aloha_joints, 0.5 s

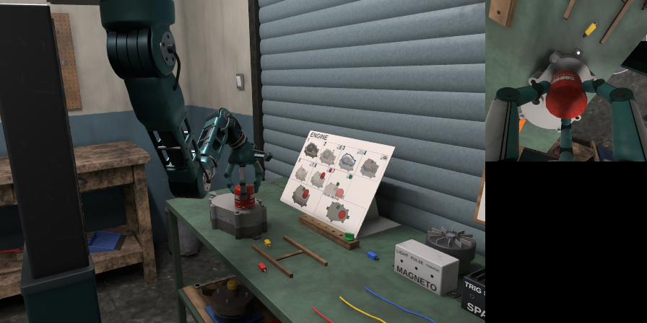R joints -47 23 100 -28 -92 -142, 426 296 137, 0 0 -100, -100 0 0, 59, tips 0 -37 152, 33 19 152, -34 19 152. Torso joints 775. Base. Camera -97 -761 520, 43 87 -24, 89 -45 -5
[-0.822, 0.396, 1.738, -0.493, -1.612, -2.474, 0.40, 0.000, -0.037, 0.152, 0.033, 0.019, 0.152, -0.034, 0.019, 0.152, 0.775, 0.000, 0.000, 0.000]

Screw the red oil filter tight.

[-0.831, 0.407, 1.718, -0.542, -1.644, -2.394, 0.30, 0.000, -0.012, 0.143, 0.002, 0.001, 0.138, -0.003, 0.002, 0.138, 0.775, 0.000, 0.000, 0.000]
